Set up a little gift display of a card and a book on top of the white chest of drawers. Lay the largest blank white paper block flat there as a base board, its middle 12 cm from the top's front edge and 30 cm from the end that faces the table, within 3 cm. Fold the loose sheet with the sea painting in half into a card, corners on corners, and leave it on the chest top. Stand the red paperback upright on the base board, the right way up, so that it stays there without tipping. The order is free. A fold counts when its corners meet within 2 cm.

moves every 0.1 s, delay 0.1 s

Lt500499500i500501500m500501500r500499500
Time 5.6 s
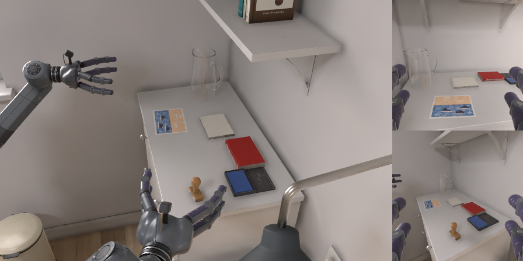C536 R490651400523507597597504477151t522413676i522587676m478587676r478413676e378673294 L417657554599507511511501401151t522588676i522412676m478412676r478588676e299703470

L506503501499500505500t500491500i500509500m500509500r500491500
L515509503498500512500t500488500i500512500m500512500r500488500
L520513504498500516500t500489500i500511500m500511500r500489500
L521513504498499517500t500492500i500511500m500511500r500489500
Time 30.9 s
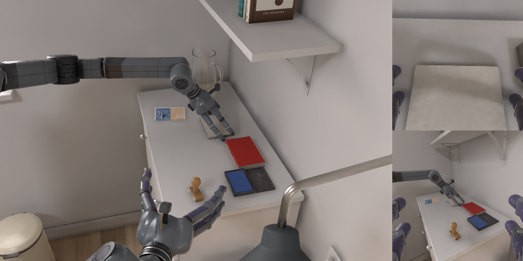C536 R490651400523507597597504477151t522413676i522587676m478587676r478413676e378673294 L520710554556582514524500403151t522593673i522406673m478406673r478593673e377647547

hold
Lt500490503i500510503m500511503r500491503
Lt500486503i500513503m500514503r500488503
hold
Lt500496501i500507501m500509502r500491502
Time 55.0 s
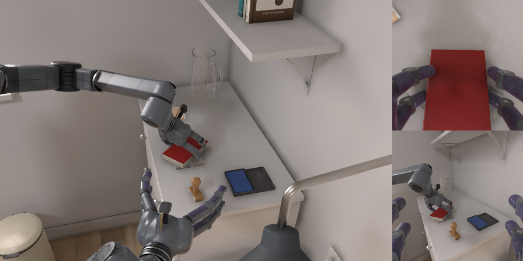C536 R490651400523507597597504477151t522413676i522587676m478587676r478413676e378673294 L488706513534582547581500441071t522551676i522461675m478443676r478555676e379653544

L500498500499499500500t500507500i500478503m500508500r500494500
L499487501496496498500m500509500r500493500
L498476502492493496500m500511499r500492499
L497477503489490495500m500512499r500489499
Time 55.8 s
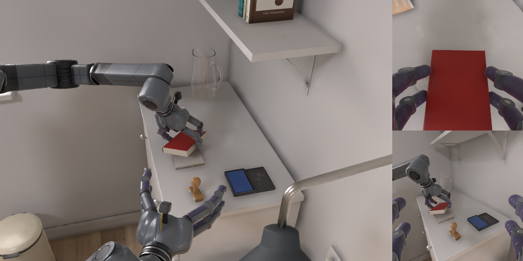C536 R490651400523507597597504477151t522413676i522587676m478587676r478413676e378673294 L487696513534587536590482460080t522550676i522451676m478444676r478556676e376652547

L497489502487488494500m500518499r500483499
L496489503488488494500m500519499r500481499
L496489503487488494500m500520499r500480499
L496489502487488495500m500521498r500479498
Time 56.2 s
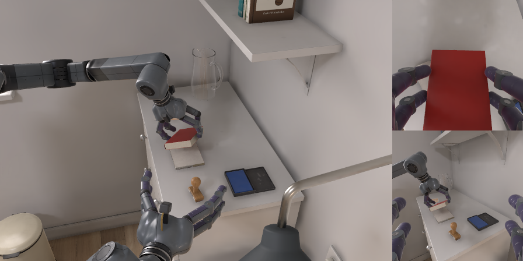C536 R490651400523507597597504477151t522413676i522587676m478587676r478413676e378673294 L486692514536590525593468483080t522550676i522451676m478444676r478556676e371653549

L496490503487488495500m500523498r500478498
L497492502487488494500m500524498r500477498
L496493502487488494500m500525498r500476498
L496495500487488494500m500526497r500475498
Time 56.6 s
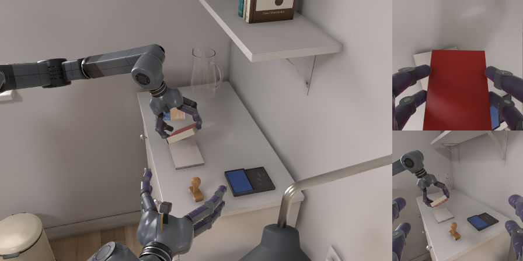C536 R490651400523507597597504477151t522413676i522587676m478587676r478413676e378673294 L484688515540591514591458508080t522550676i522451676m478444676r478556676e365654551

L497497500487488495500m500527497r500474498
L498499500487488495500m500529497r500473497
L498500499487488494500m500530497r500472497
L497501499488488494500m500531496r500471497
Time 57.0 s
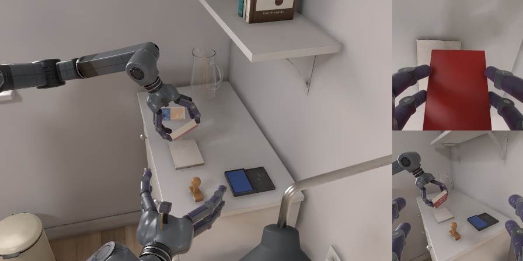C536 R490651400523507597597504477151t522413676i522587676m478587676r478413676e378673294 L483686515546589504583455534080t522550676i522451676m478444676r478555676e359655553

L497501499488489494500m500532496r500470497
L498501500487489494500m500533495r500469496
L498502499487488494500m500534495r500468496
L498503499487488494500m500535495r500467496
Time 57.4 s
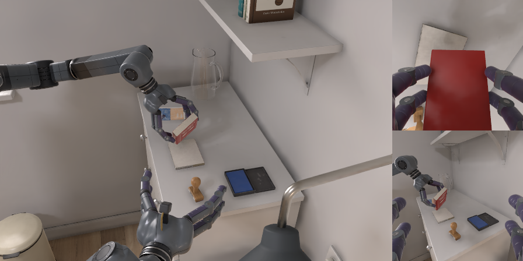C536 R490651400523507597597504477151t522413676i522587676m478587676r478413676e378673294 L483687514554584496570457557080t522550676i522451676m478444676r478555676e351657555

L498504498487488494500m500536494r500466495
L497504498487488494500m500538494r500465495e482506500
L497504498487488494500m500539494r500464495
L498505498487488494500r500463494
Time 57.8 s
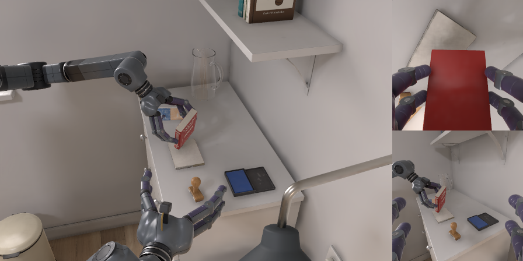C536 R490651400523507597597504477151t522413676i522587676m478587676r478413676e378673294 L482688513563577491554465577080t522550676i522451676m478444676r478555676e343659555

L498505497487488494500m500540493r500462494
L498505498487488494500m500541493r500461494
L498504498488489494500m500542492r500460493
L497504497488489494500m500543492r500459493
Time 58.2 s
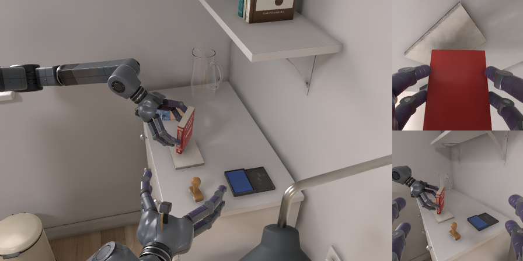C536 R490651400523507597597504477151t522413676i522587676m478587676r478413676e378673294 L482691512572569489535478591080t522550676i522451676m478445676r478555676e336661555

L497505497487488494500m500544491r500458492
L498505497487488494500m500545491r500457492
L498504497488489495500m500546491r500456492
L499502498493493497500m500547490
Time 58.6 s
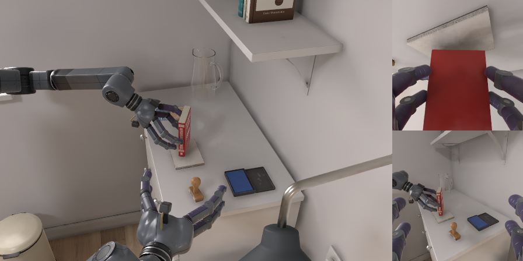C536 R490651400523507597597504477151t522413676i522587676m478587676r478413676e378673294 L481693511579560491516494599080t522550676i522451676m478445676r478555676e330664554

Lm500548490r500454491
hold
L499500500r500452490
L499500500m500548489
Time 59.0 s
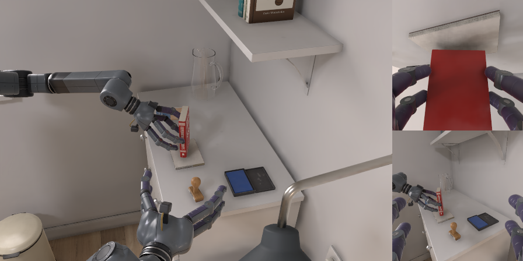C536 R490651400523507597597504477151t522413676i522587676m478587676r478413676e378673294 L481693511581558492510500600080t522550676i522451676m478445676r478555676e328665553

L499504500
L500508500
L500509500
L500508500
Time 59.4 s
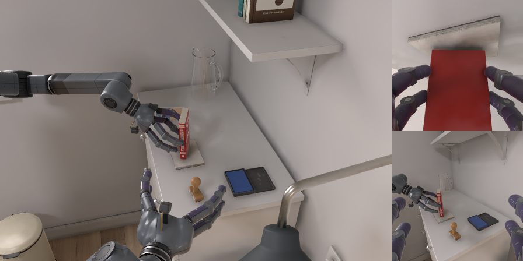C536 R490651400523507597597504477151t522413676i522587676m478587676r478413676e378673294 L481696511581558492510500599080t522550676i522451676m478445676r478555676e328666552

L500505500
hold
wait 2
Lt500506500i500494500m500543492r500457492
Lt500514500i500486500m500535496r500465496
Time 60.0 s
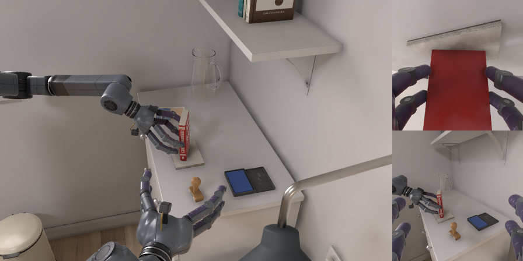C536 R490651400523507597597504477151t522413676i522587676m478587676r478413676e378673294 L481697511582557492510500599080t522550676i522451676m478445676r478555676e327667552

Lt500519500i500478500m500525500r500474500
Lt500519500i500480500m500520502r500480502
Lm500516503r500483503
Lt500507501m500513503r500487503
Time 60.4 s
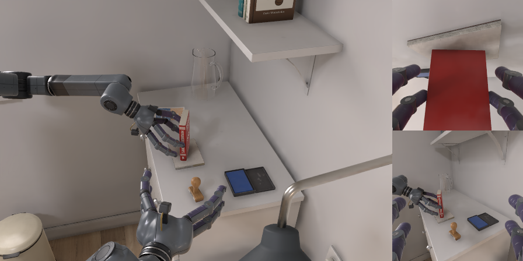C536 R490650400523507597597504477151t522413676i522587676m478587676r478413676e378673294 L481697511582557492510500599119t522569676i522431676m478444677r478556677e327666552

Lt500503500m500509502r500491502
L500504500m500506501r500494501
Lm500502500r500498500
Lt500499500m500499500r500501500
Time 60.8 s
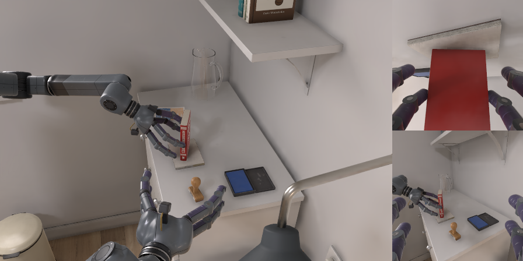C536 R490650400523507597597504477151t522413676i522587676m478587676r478413676e378673294 L481697510582557492510500599131t522576676i522426676m478444680r478557680e327666552

Lm500495499r500504499
Lm500493499r500507499
Lm500489498r500511498
Lm500487497r500513497
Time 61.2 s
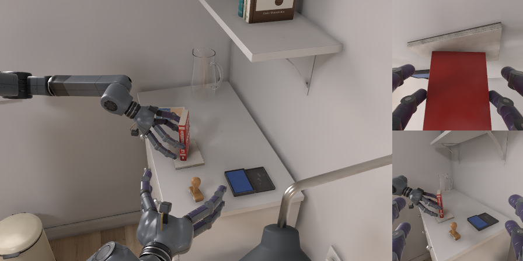C536 R490651400523507597597504477151t522413676i522587676m478587676r478413676e378673294 L481698511581558492510500599130t522575676i522426676m478439679r478560679e327667552

Lm500489497r500511497
hold
hold
hold
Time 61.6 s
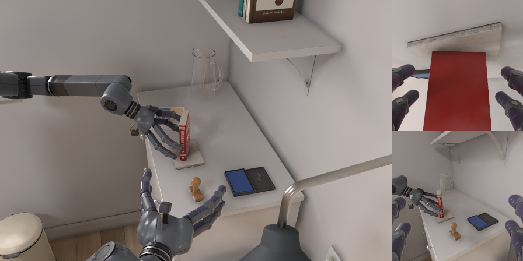C536 R490651400523507597597504477151t522413676i522587676m478587676r478413676e378673294 L481698511581558492510500599130t522575676i522426676m478427676r478573676e327667552

L498499500
L491495501
L483491502
L479488502500500501500
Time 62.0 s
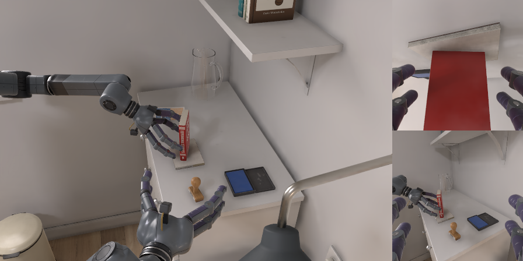C536 R490651400523507597597504477151t522413676i522587676m478587676r478413676e378673294 L479697511581558492510500600130t522575676i522426676m478426676r478574676e326665553

L477484502500500504500e487470513
L474477503501500509500e492462515
L472470503501500513500e497460514
L471467503501500515500e499461512
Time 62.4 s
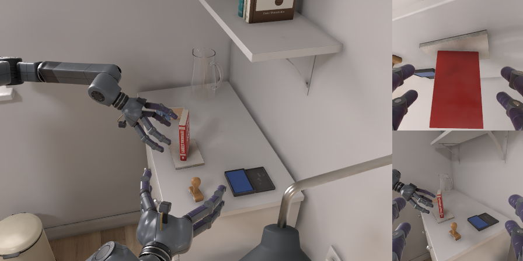C536 R490650400523507597597504477151t522413676i522587676m478587676r478413676e378673294 L469689512578563493510500600130t522575676i522426676m478426676r478574676e320652558

L472468502502501515500
L482480502501501510500
L494494501
hold
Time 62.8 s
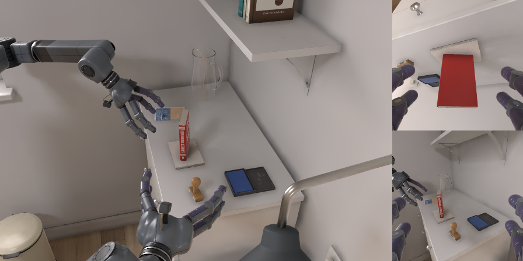C536 R490650399523507597597504477151t522413676i522587676m478587676r478413676e378673294 L457677513565576494510500600130t522575676i522426676m478426676r478574676e319638562

hold
hold
hold
hold
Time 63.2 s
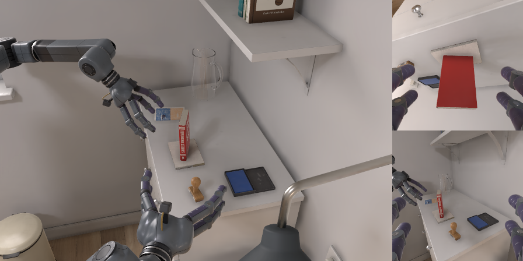C536 R490651400523507597597504477151t522413676i522587676m478587676r478413676e378673294 L457678513564577493510500599130t522575676i522426676m478426676r478574676e320638562

hold
hold
hold
hold
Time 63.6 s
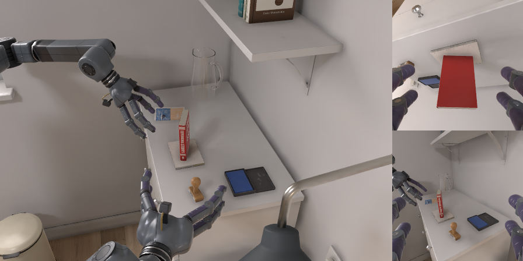C536 R490651400523507597597504477151t522413676i522587676m478587676r478413676e378673294 L457678513564577493510500599130t522575676i522426676m478426676r478574676e320638562

hold
hold
hold
hold
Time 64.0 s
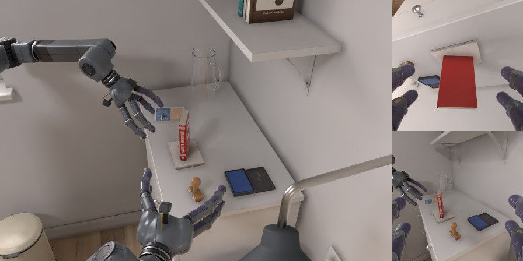C536 R490651400523507597597504477151t522413676i522587676m478587676r478413676e378673294 L457677513564577493510500599130t522575676i522426676m478426676r478574676e320638562

done
